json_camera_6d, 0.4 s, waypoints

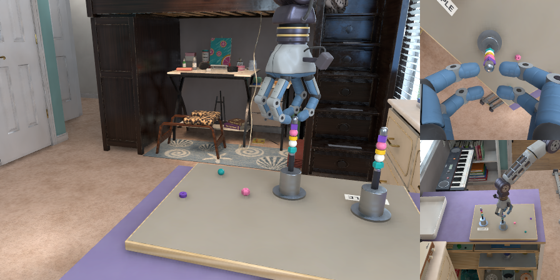R 153 -38 669, 0 95 30, -84 16 -52, 23, tips 18 -20 130, 18 19 131, -18 17 131, -18 -17 131. Base. Camera 334, 0 -95 -30
{"arm": {"position": [0.153, -0.038, 0.669], "rotation": [0.545, 0.249, -0.800, -0.838, 0.163, -0.521], "gripper": 0.023, "thumb": [0.018, -0.020, 0.130], "index": [0.018, 0.019, 0.131], "middle": [-0.018, 0.017, 0.131], "ring": [-0.018, -0.017, 0.131]}, "base": [0.000, 0.000, 0.000]}

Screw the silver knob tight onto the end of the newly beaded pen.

{"arm": {"position": [0.152, -0.049, 0.664], "rotation": [0.545, 0.249, -0.800, -0.838, 0.163, -0.521], "gripper": 0.027, "thumb": [0.018, -0.023, 0.131], "index": [0.018, 0.023, 0.131], "middle": [-0.018, 0.023, 0.131], "ring": [-0.018, -0.023, 0.131]}, "base": [0.000, 0.000, 0.000]}
